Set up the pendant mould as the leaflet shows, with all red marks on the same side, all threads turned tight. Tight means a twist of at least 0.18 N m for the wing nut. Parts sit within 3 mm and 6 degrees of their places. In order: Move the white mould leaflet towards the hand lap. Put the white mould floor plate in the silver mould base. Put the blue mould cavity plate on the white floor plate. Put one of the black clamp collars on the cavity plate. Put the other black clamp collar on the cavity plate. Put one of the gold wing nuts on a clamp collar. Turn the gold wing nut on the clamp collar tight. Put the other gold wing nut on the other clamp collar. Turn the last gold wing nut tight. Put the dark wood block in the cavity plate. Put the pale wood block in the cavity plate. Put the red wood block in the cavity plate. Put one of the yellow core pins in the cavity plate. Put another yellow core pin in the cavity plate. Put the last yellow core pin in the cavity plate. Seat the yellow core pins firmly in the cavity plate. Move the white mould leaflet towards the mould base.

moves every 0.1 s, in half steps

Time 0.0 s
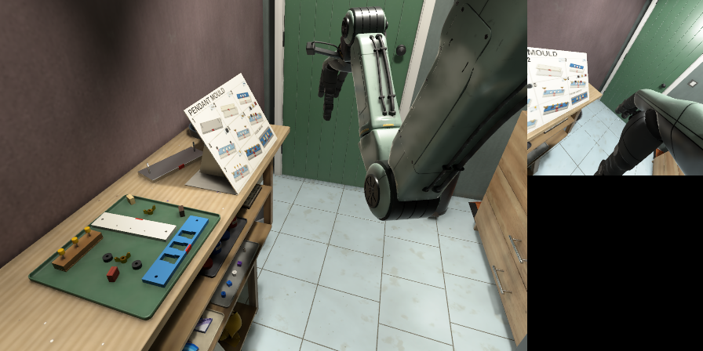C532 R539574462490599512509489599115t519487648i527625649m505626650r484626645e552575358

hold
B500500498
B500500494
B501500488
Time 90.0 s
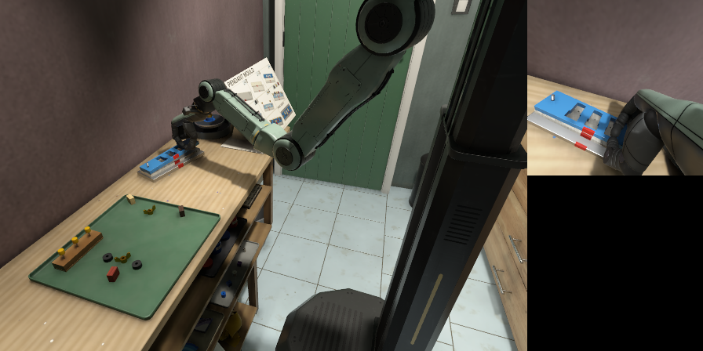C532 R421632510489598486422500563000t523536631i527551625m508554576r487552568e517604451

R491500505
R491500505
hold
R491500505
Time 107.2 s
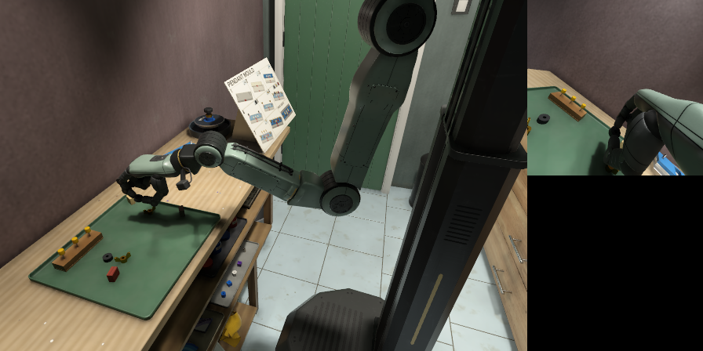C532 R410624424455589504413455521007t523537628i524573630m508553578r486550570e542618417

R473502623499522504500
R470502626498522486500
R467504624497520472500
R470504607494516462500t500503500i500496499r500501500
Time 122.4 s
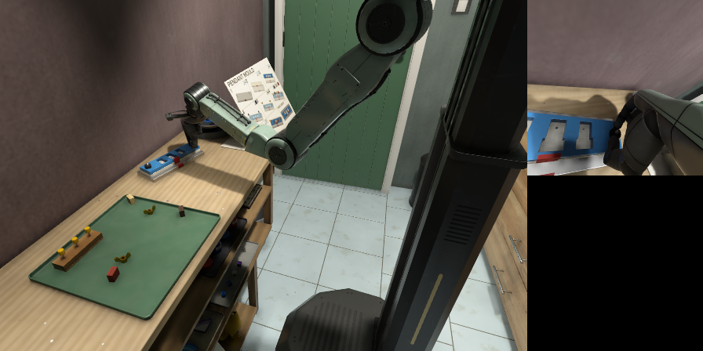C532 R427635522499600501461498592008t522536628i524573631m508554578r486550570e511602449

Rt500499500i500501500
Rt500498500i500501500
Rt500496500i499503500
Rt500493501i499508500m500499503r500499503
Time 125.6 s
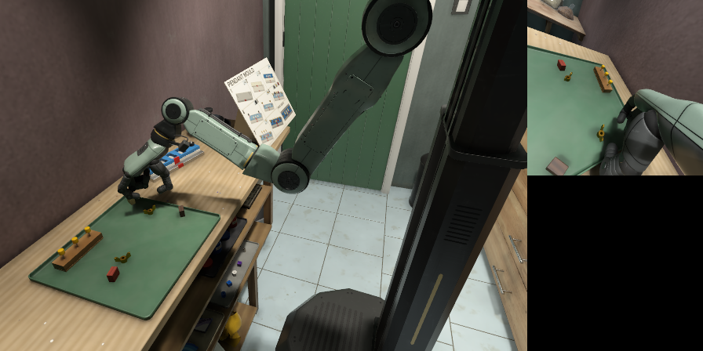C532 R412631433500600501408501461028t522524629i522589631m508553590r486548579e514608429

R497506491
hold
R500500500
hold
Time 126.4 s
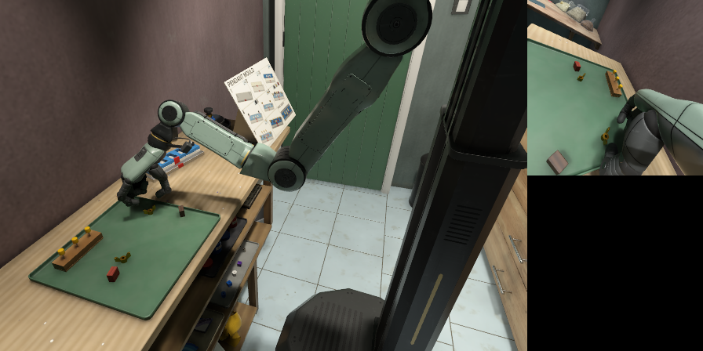C532 R412634431500600500418500443028t522524629i522589631m508553590r486548579e512607430

R496532493500464500500t500502500i500498500
R499536496500480500500i500498499m500500499
R499532498t500501500i500499500m499500500
R501520497t500504500i500496500m499500500
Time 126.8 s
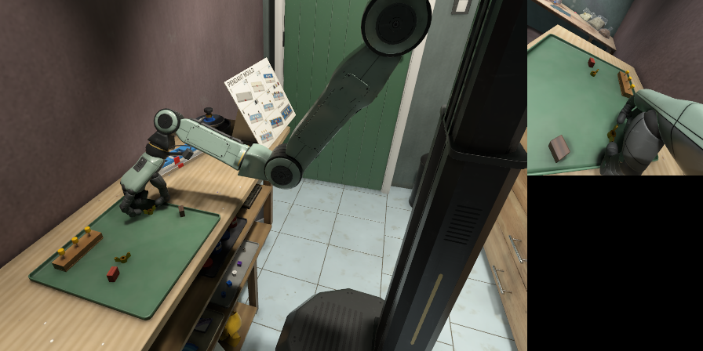C532 R411641430500600500426500432026t522525629i522587630m508553589r486548579e510606431

Rt500505500i500495500m500500501
Ri501495500
Rt500503500i501495500
Rt500499500i500499500
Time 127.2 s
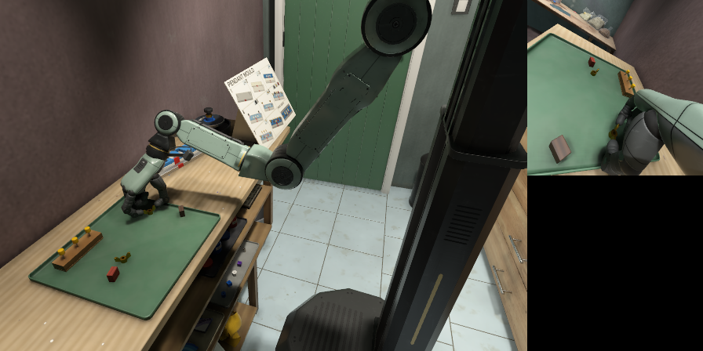C532 R411641430500600500426500433019t522530629i523582631m508553590r486548579e510606431

Rt500499499i500498499m500500499
Rt500502498i500497498m500499496r500500496
hold
Rt501504499i501496499m500500496
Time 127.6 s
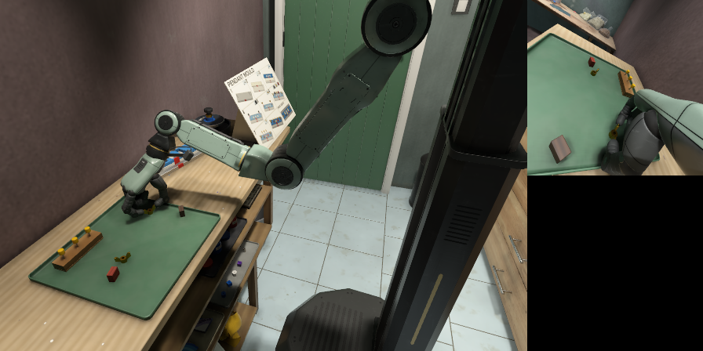C532 R411641430500600500426500433018t522530628i523581630m508552586r487549576e510606431

Rm500500496r500500497
Rm500500496r500500497
Rm500500496r500500497
R500498500i500495499m500500496r500501497
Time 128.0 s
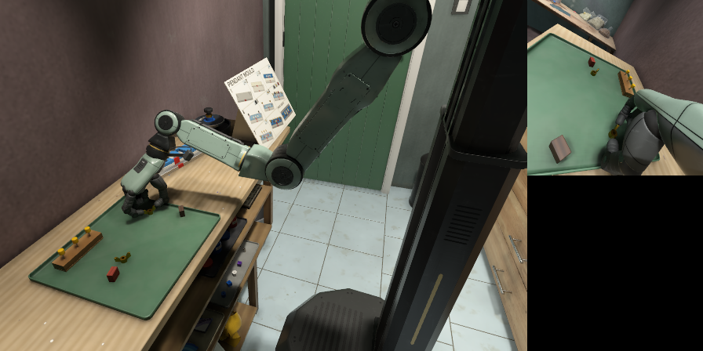C532 R411641430500600500426500433017t523531628i523581630m508552581r487549572e510606431

R500494500
R500488500m500500496r500501497
R500480500
R499472503t499502499m500501498r500501498
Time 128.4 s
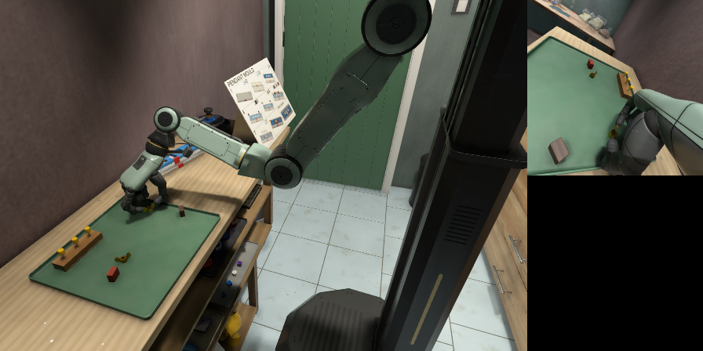C532 R411638430500600500426500433017t523531628i523581631m508552577r486550569e510606431

R496454514501498502500
R494440532501498508500m500502499r500502499
R486436559503496516500
R478440587504494520500
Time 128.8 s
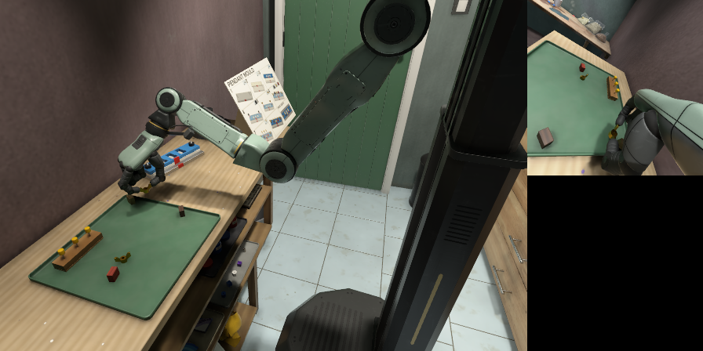C532 R408625440490600502428495431018t523531628i523581631m508554576r486552568e507604435

R473456604505494515500
R469478609504494507500
R468494601502494499500
R471502590499496492500
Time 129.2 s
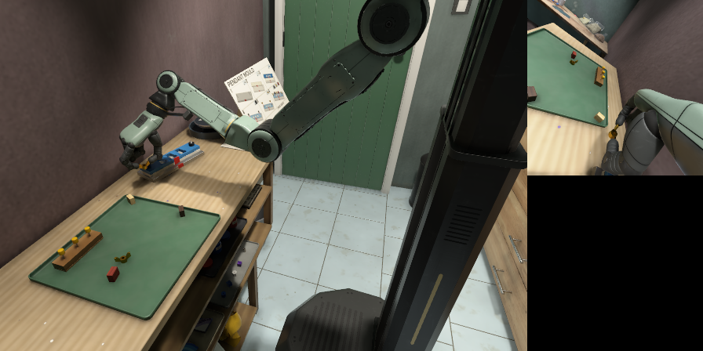C532 R401621463487599503432493427018t523531628i523581631m508554576r486552568e499595447

R476506580498498488500
R480508566498498488500
R482510554499498490500
R484510547499498490500
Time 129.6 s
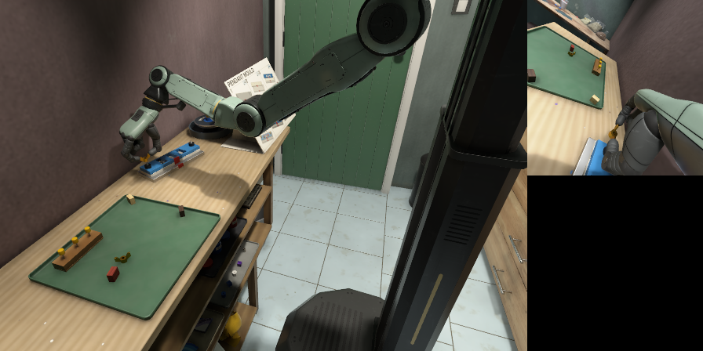C532 R397623477497600500433498426018t523531628i523581631m508554576r486552568e490581458

R487514538499498492500
R490516527501498496500
R494510515
R497502505
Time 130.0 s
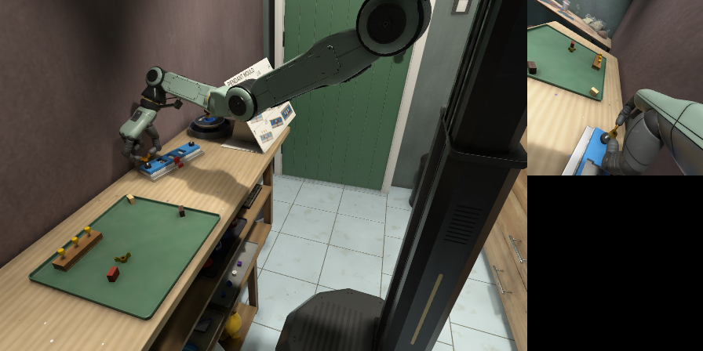C532 R395626482500600500434500425018t523531628i523581631m508554576r486552568e485571463

hold
hold
hold
hold
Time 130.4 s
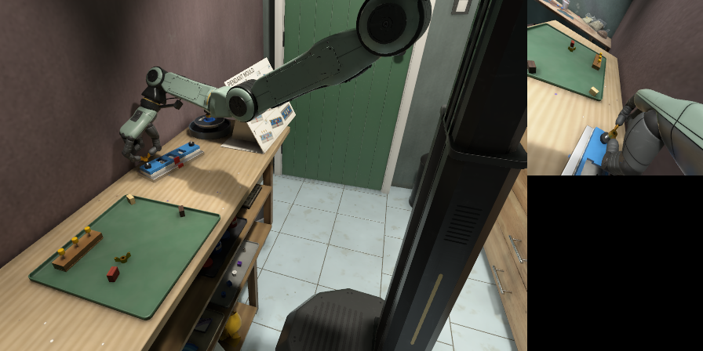C532 R395626482500600500434500425018t523531628i523581631m508554576r486552568e485571463

hold
R502504499
R502508499
R502510499498500501500
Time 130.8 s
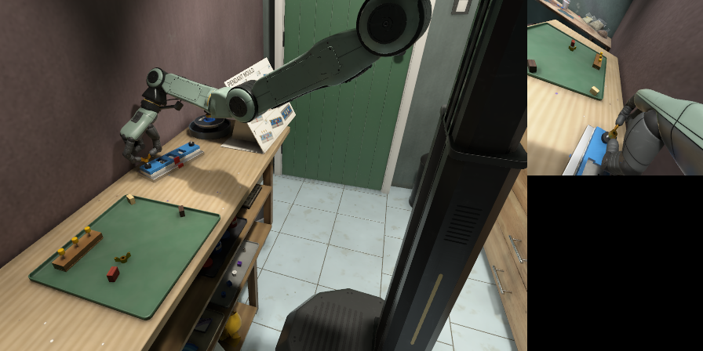C532 R396627482500600500434500425018t523531628i523581631m508554576r486552568e485572462

R502508499
R500506500
R500506500
R500504500
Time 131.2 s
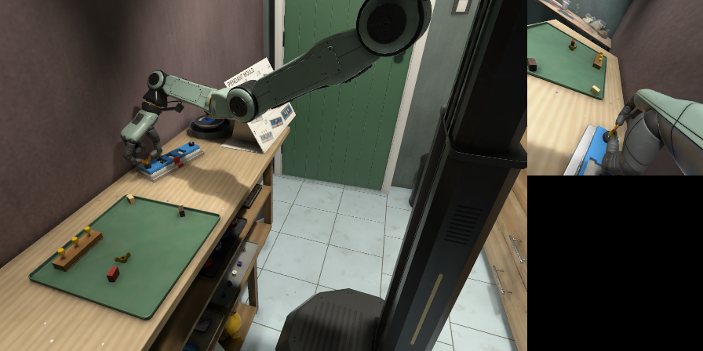C532 R396629482499600499434499425018t523531628i523581631m508554576r486552568e485572463

R500504500
R500504500
hold
hold
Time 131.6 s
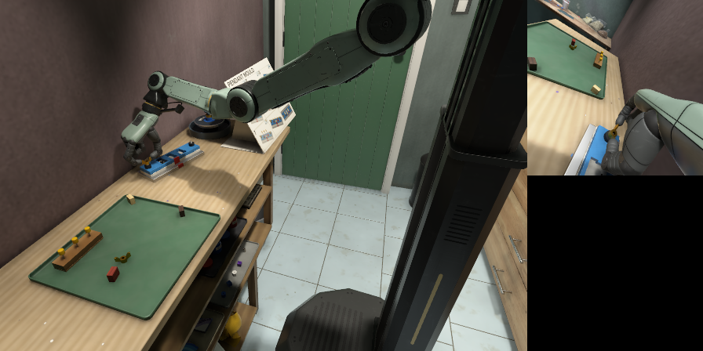C532 R396629482499600499434499425018t523531628i523581631m508554576r486552568e485572463

hold
R500498500t500501499i501496498
R500496500t500501500i500499500
Rt500499500i500501500
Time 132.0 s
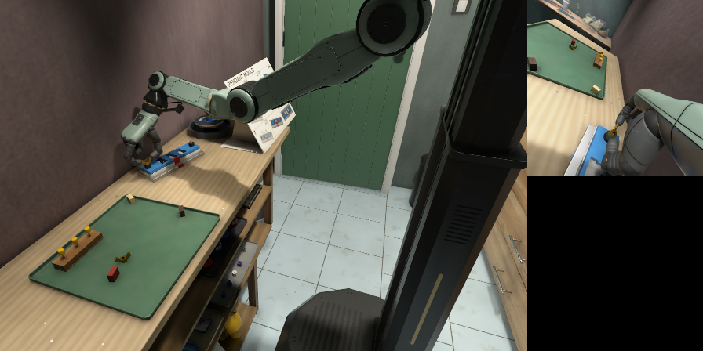C532 R396629482499600499434499425019t523530629i523582631m508554576r486552568e485572463

R500494500
R500486500t500499500i500501500
R500480500t500499500
R500472500t500497500i500503500m500500501r500500501
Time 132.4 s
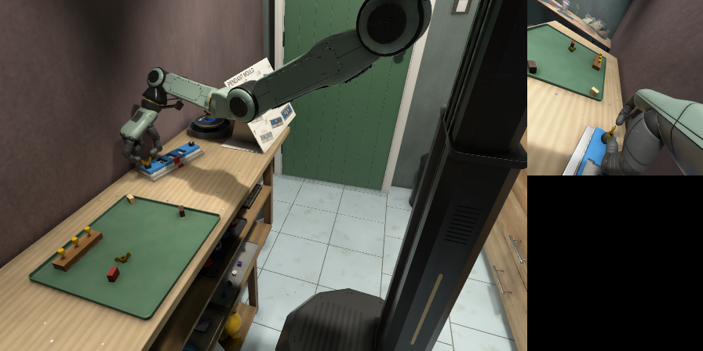C532 R396626482499600500433499425021t523529629i523583631m508554576r486552568e485572463

R504468501t499493500i499507499m500499506r500498505
R521470506499500498500t497491506i498509504m500500507r500497508
R542478512t495490512i497510510m500500507r500497508
R551488515t497490515i498508514m500500507r500499506
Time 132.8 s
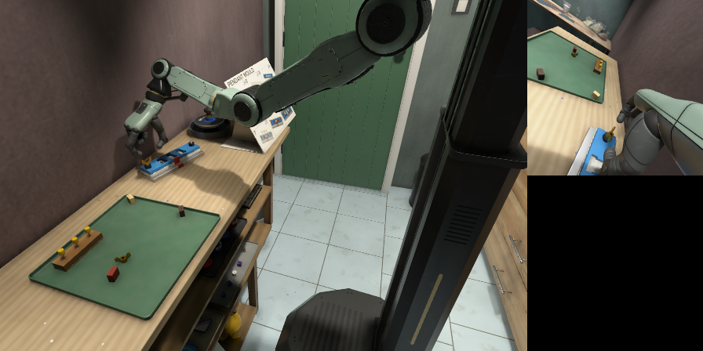C532 R402620484500600500433500425038t519518638i520595639m508554584r487549576e488575463

R549496513t500492513i499508514m500499506r500500504
R530502509t503496508i500505509
R507506502m500499502r500500501
R499514498t501501501
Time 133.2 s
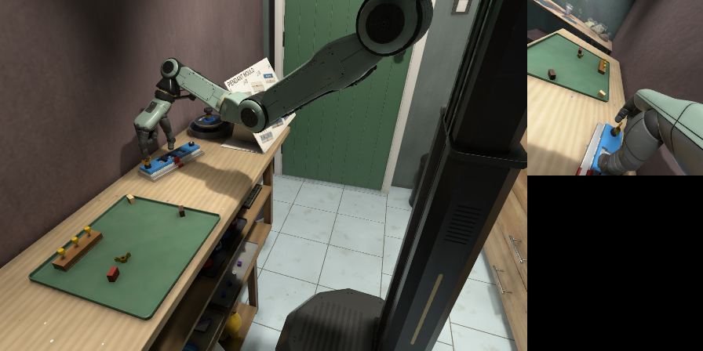C532 R407621485500600499433499425046t521512649i520602650m508552589r487549579e492580463

R500520500t499499500
R501522502
R499518503t499498500
R498510501t499499500
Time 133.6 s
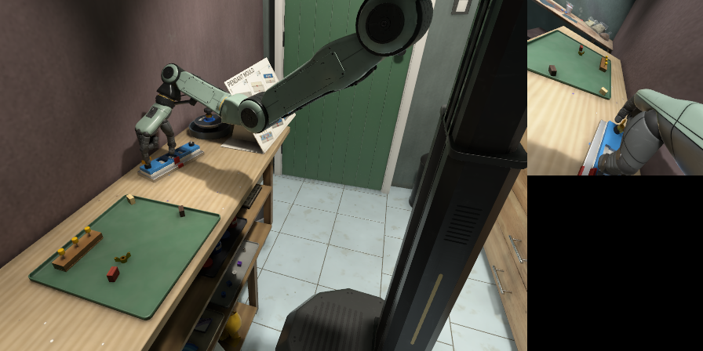C532 R407625485500600499433499425047t520511649i520601650m508552589r487549579e493580463

hold
hold
hold
R485500499
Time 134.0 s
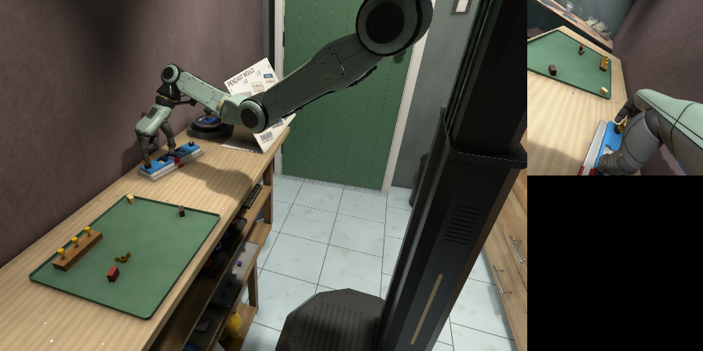C532 R407625485500600499433500425047t519511649i520601650m508552589r487549579e493580463

R468500500
R465498509
R471500520
R483498531
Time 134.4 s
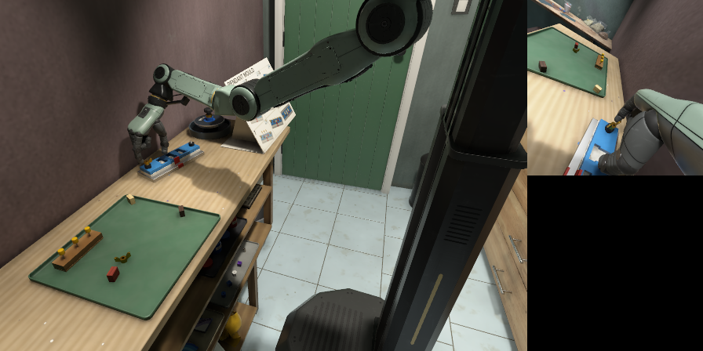C532 R400625488501600499434500425048t519511649i520602650m508552589r487549579e487572466

R497498537503502501500
R513500534i499499500
R525500525
R533500512i499497500
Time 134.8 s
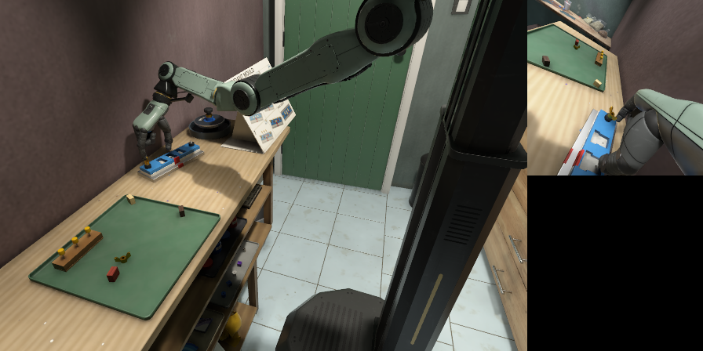C532 R403625494500600500433500426049t519511649i519604650m508552589r487549579e488570469

R535500497i500496500
R530502482
R522502470i501496500
R507502464
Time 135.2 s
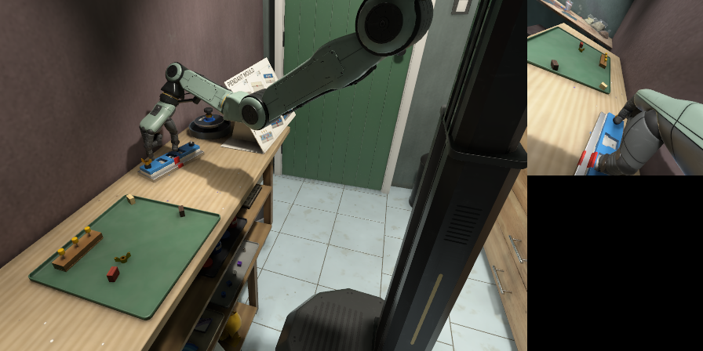C532 R409625490500600500433500426046t519511649i518599650m508552589r487549579e493579466

R491500465i501500500
R476500472i501502500
R467502482i502504500
R465500497i501506500
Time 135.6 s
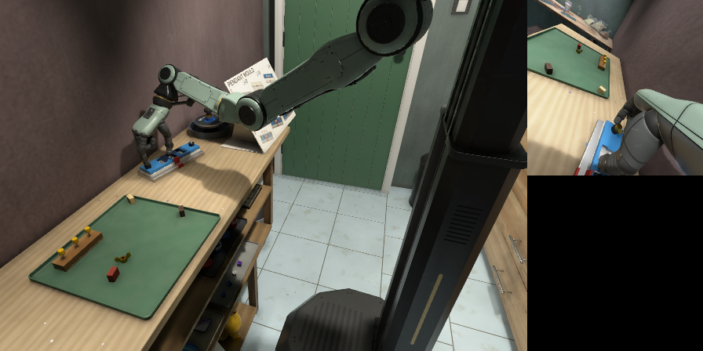C532 R404625485500600500433500426045t519511649i521597650m508552589r487549579e491579463

R466500513i500506500
R476498529i499505500
R490498535i498504500
R507500535
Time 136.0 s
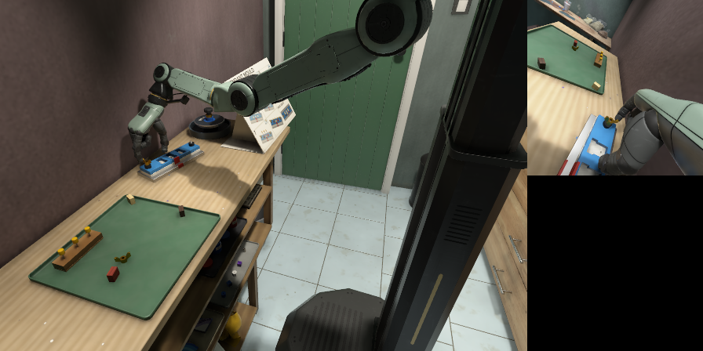C532 R400625491500600500433500425050t519511649i520606650m508552589r487549579e486569467

R518500530i498499500
R529500518i499496500
R535500505i500495500
R534502489i501494500
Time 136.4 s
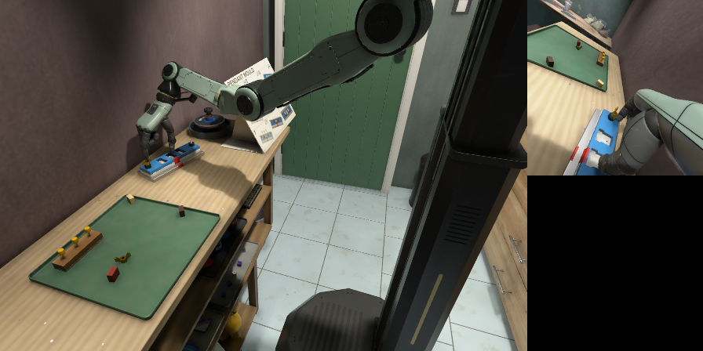C532 R406625494500600500433500426049t519511649i518605649m508552589r487549579e490573468

R528502476i501494500
R514502466i502495500
R498500463
R483500468
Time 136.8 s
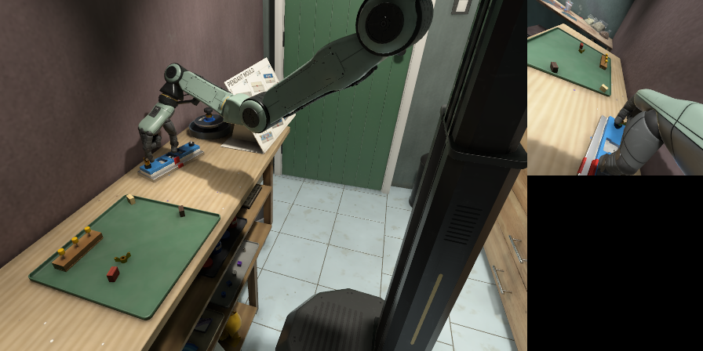C532 R408625487500600500433500426045t519511649i520597649m508552589r487549579e494581464

R471502476i501502501
R466502492i500504501
R465500507i500506501
R471498522i499506500
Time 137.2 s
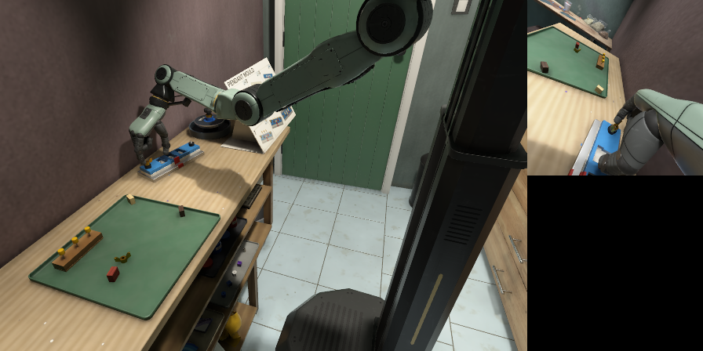C532 R401626486501600500434500425047t519511649i521600651m508552589r487549579e489575464

R483498531i499505499
R499500536
R513500534i498500500
R525500525i498498500
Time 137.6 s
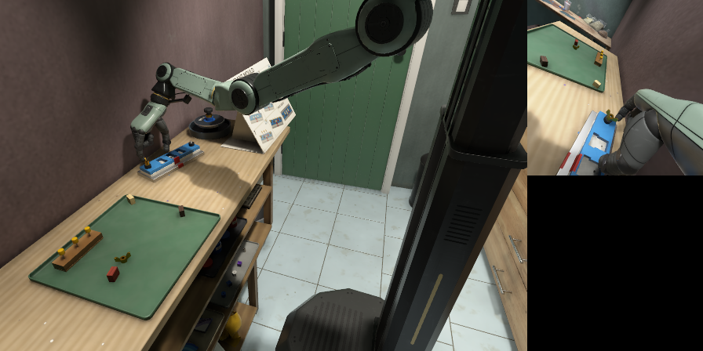C532 R401625493500600500433500425050t519511649i519607650m508552589r487549579e487569468

R533500512i499496500
R534500495i500494500
R530500484i501493500
R520500472i502494501
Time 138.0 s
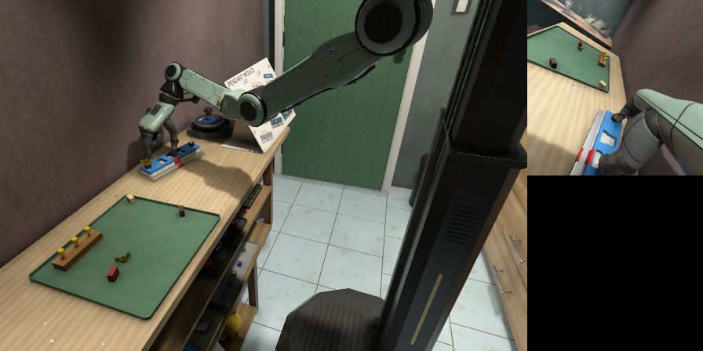C532 R408625492500600500433500426047t519511649i518601649m508552589r487549579e492577467

R507502464i502496501
R490502463i502499501
R477502470
R468500485i501504500
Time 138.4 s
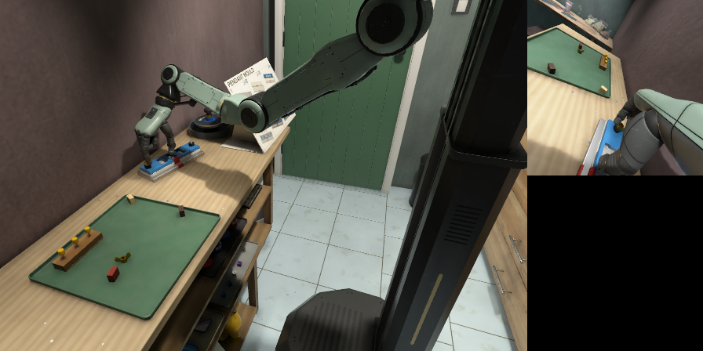C532 R406626485500600500433500426044t519510649i520595650m508552589r487549579e492580463

R464500499i500506500
R469500514i499507499
R477500526i499507499
R491498537
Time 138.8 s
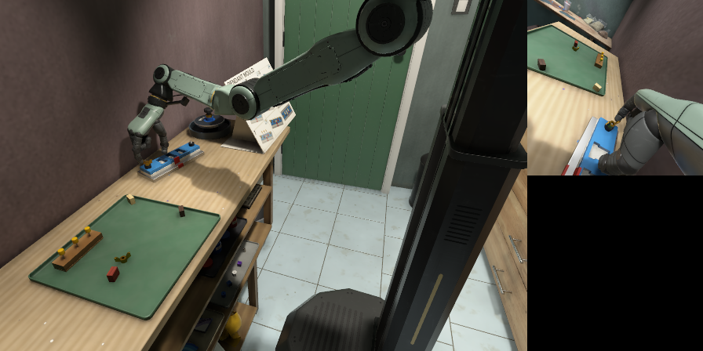C532 R400626489501600500434500425049t519511649i521604650m508552589r487549579e487571466

R506498536i499501500
R520500529
R530500520i498497500
R535500503i499495500
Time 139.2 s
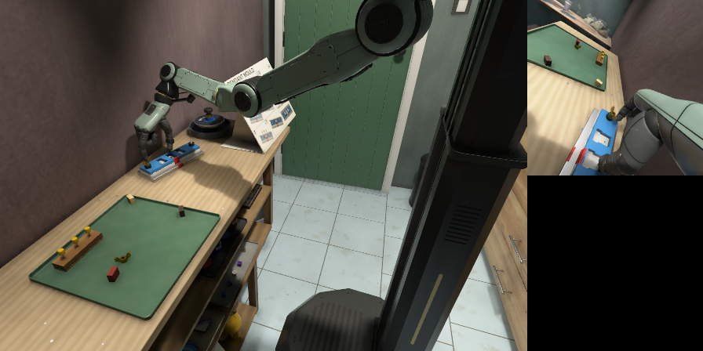C532 R404625494500600500433500426050t519511649i518607649m508552589r487549579e489571469

R534500489i500494500
R526502477i501493501
R514502466i502494501
R498502463
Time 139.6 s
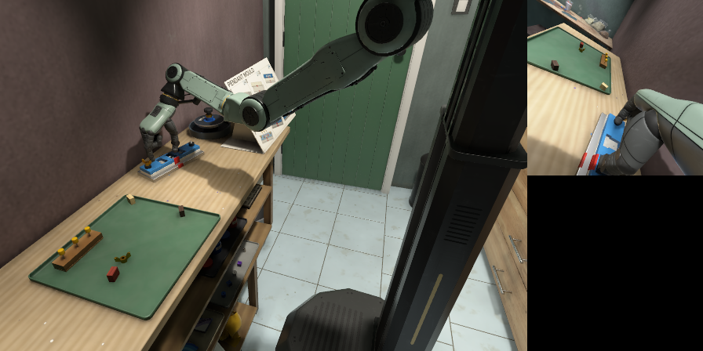C532 R409626489500600500433500426046t519510649i519598650m508552589r487549579e494580465

R482502466
R472502478i501503500
R466500492i501505500
R467498509i500507500
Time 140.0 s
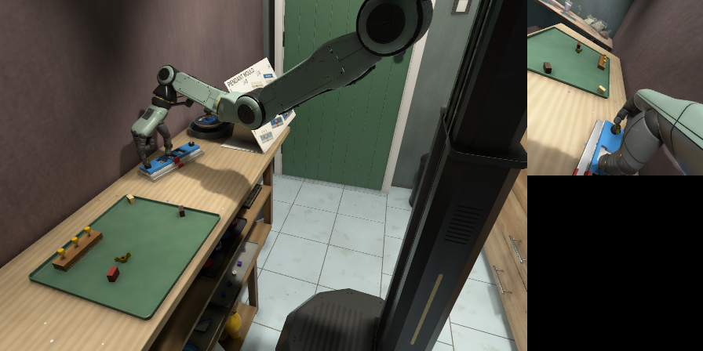C532 R403626485501600500433500425045t519510649i521597650m508552589r487549579e490578463

R473498520i499507500
R484498516i498506500
hold
R500496500i498500499
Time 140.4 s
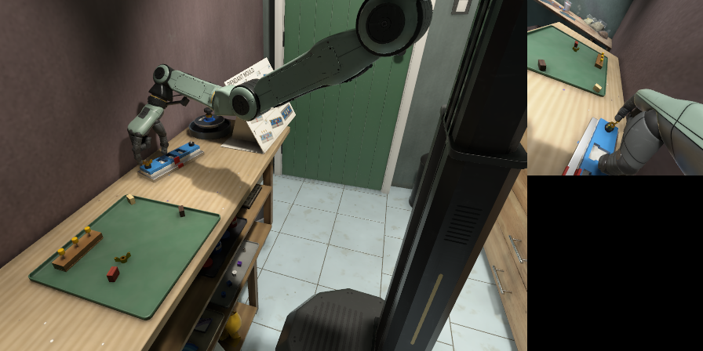C532 R400626487500600500434500425049t519511649i520605650m508552589r487549579e487572465

R501492496
R500476494i498498499
R503466495i499497500
R501474497i500498500
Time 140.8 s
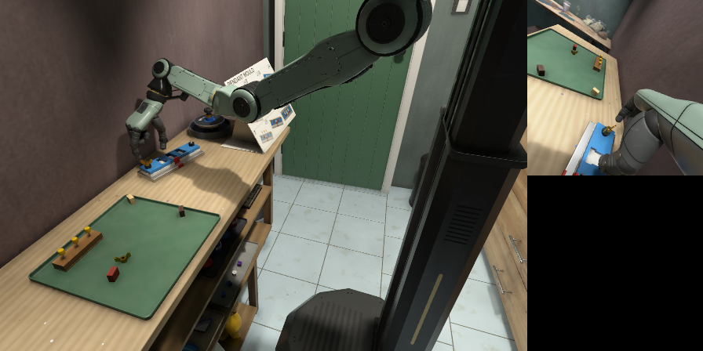C532 R400620486500600500433500426048t519511649i518603649m508552589r487549579e487573465

hold
hold
hold
R500492500t500502497i500496494
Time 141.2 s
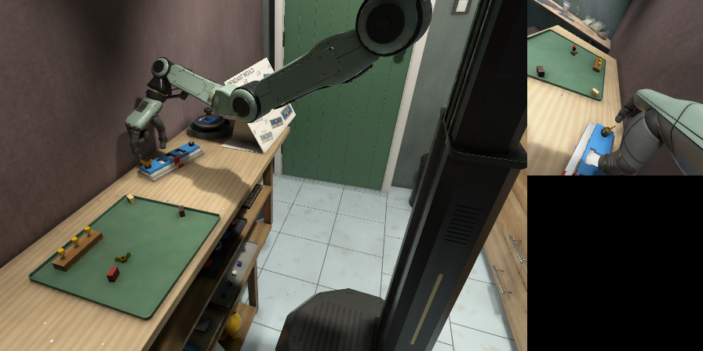C532 R400620486500600500433500426047t519511649i519602649m508552589r487549579e487573465

R499488498t500506490i501493489
R490504489500494500500t502510483i503491484
R480524479500490500500t502509484i503491487
R480530477500492500500t502509490i502491493
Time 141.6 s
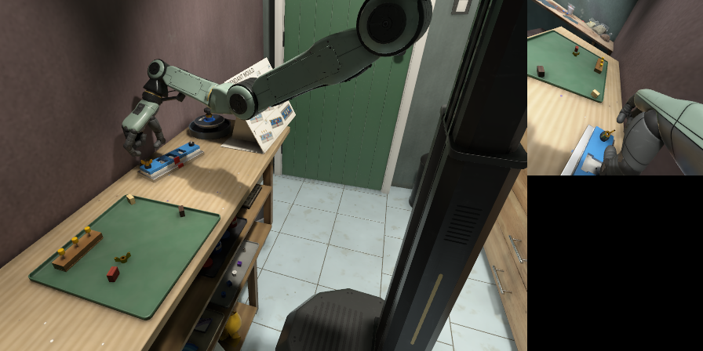C532 R397622483500600500437500423030t522522631i522589632m508552589r487549579e485571464

R484524482500494500500t501509496i501491498
R491512492t500510498i501490499
Ri501494499
Ri501495500
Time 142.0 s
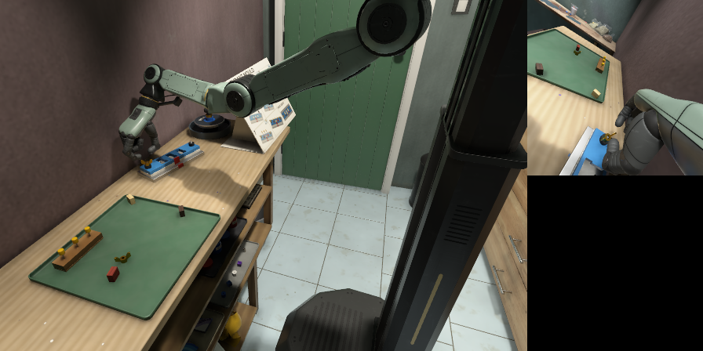C532 R396624482500600500438500421014t522533628i523579630m508552589r487549579e483568463

Rt501505500i501496500
Rt501497500i500499500
Rt500499500i500496499m500500498r500500498
Rt500499500i500498500m500500501r500500501
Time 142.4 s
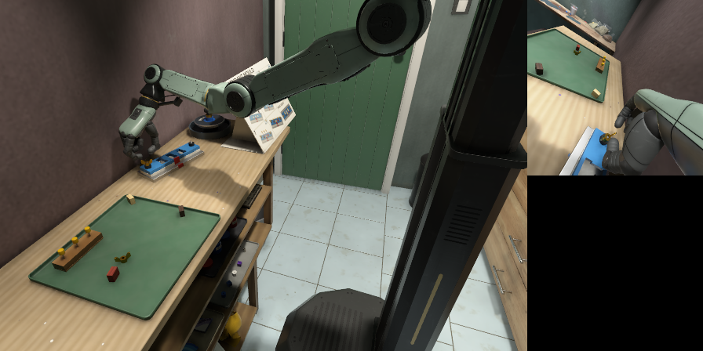C532 R396624482500600500438500421012t522533628i524575630m508552588r487549578e483569463

Rt500504500m500500501r500500501
Rt500504500
Rt500501500i500499500
Rt500502499i500497499m500500498r500500498
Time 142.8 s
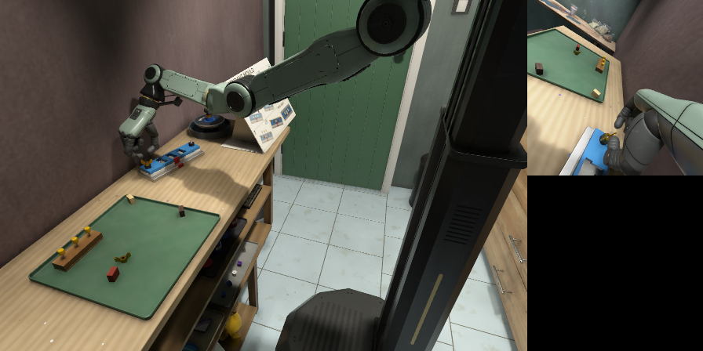C532 R396624482500600500438500421008t522536628i524574630m508552590r487549580e483569463

Rt500501500i500501500m500501500r500499500
Rt500501500i500499500r500499500
Rt500501501i500502501m500500501r500500501
Ri500501500
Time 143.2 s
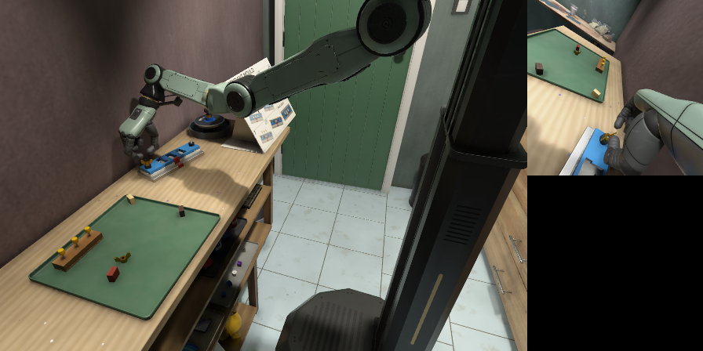C532 R396624482500600500438500421007t522537629i524574631m508553589r487548580e483569463

hold
R499504498500492500500
R499510498500482500500
R498514501500476500500
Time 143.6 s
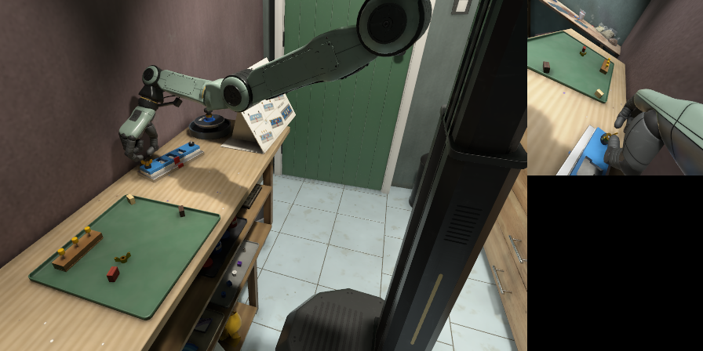C532 R396626481500600500445500416007t523538629i524575630m508552589r487548580e481565464

R500520500500484500500
R500522500
R500520500
R500512500
